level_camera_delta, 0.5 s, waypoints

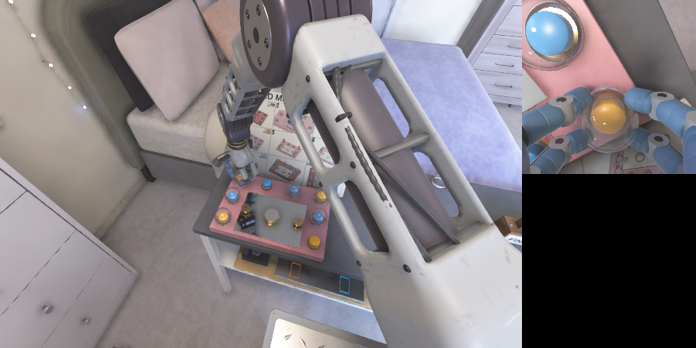R -69 620 516, -1 100 1, -68 -1 73, 26, tips 20 -21 145, 18 21 144, -18 21 144, -18 -22 144. Base. Camera 673, 0 76 65, 100 0 0

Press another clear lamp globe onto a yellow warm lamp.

R500500499499500500501t500499500i500500501m500500501r500500501 B500500500
